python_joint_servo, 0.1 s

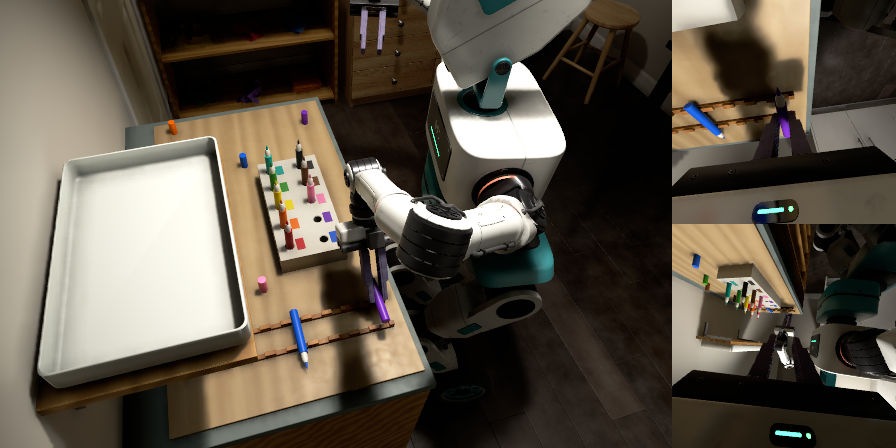R joints 118 111 -88 108 -22 97 119, 260 -335 270, 12 92 -37, -99 13 0, 31. L joints 132 36 -127 131 -68 93 2, 291 274 67, -11 49 -86, -97 -22 0, 17. Torso joints 234. Base. Camera 403 792 929, -3 -64 -77, -100 4 0
right.servo_j([2.060, 1.929, -1.536, 1.883, -0.382, 1.697, 2.084])
right.gripper.move(0.031)
left.servo_j([2.295, 0.623, -2.215, 2.295, -1.193, 1.618, 0.042])
left.gripper.move(0.017)
torso.move(0.234)
base.move(0.000, 0.000, 0.000)

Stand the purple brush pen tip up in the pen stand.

left.servo_j([2.362, 0.723, -2.146, 2.279, -1.136, 1.625, -0.038])
left.gripper.move(0.000)
